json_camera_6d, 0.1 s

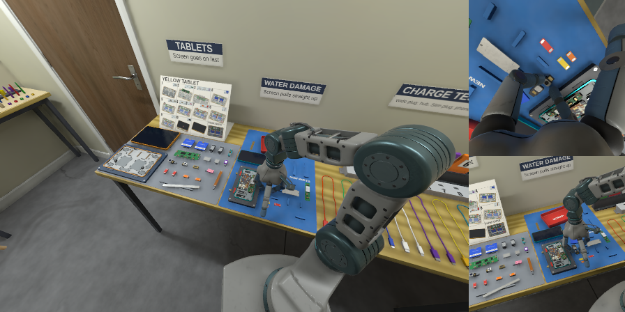R 140 137 716, 0 70 71, -96 -20 20, 18, tips 0 -18 158, 124 0 138, 0 19 158, -124 0 138. Base. Camera 633, 0 -70 -72
{"arm": {"position": [0.140, 0.137, 0.716], "rotation": [-0.288, 0.685, -0.669, -0.958, -0.204, 0.204], "gripper": 0.018, "thumb": [0.000, -0.018, 0.158], "index": [0.124, 0.000, 0.138], "middle": [0.000, 0.019, 0.158], "ring": [-0.124, 0.000, 0.138]}, "base": [0.000, 0.000, 0.000]}

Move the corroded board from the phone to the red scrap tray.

{"arm": {"position": [0.139, 0.130, 0.710], "rotation": [-0.313, 0.679, -0.664, -0.950, -0.222, 0.221], "gripper": 0.019, "thumb": [0.000, -0.018, 0.158], "index": [0.124, 0.000, 0.138], "middle": [0.000, 0.019, 0.158], "ring": [-0.124, 0.000, 0.138]}, "base": [0.000, 0.000, 0.000]}
